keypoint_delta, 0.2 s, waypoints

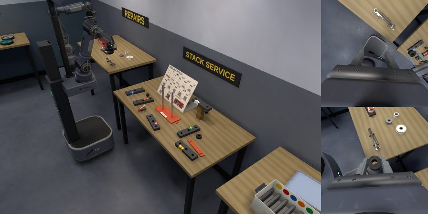R -491 817 2085, -20 71 68, 96 0 27, 39. L -684 655 2251, 0 100 0, 90 0 -44, 62. Base. Camera 1897, 0 58 81, 100 0 0

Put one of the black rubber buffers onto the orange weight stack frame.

R500500500504500502495500499 L500500500 B500462500
